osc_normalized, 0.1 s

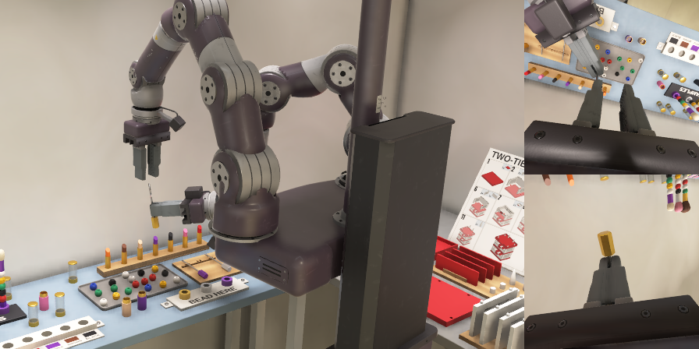R 452 77 212, 82 55 -17, -55 83 2, 3. L 449 108 311, 0 0 -100, 1 100 0, 26. Base. Camera -883 1168 902, 64 -69 -33, -72 -69 5

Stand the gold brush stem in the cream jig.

[-0.006, 0.036, 0.011, 0.023, -0.054, 0.019, 0.99, 0.000, 0.000, 0.000, 0.000, 0.000, 0.000, 0.45, 0.000, 0.000, 0.000]
